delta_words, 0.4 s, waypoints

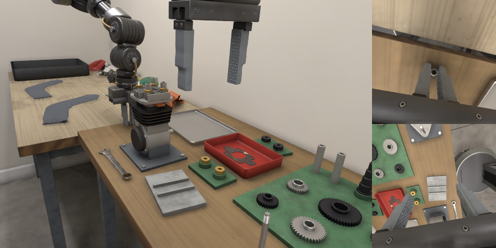R 37 73 358, 0 100 0, -84 0 -54, 76. L -181 324 819, 0 100 0, 83 0 55, 13. Base. Camera 339, 1 37 93, 100 -3 0

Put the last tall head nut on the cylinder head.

R right 0 tipaway 0 L up 15 cw 1 close 13 B500500500
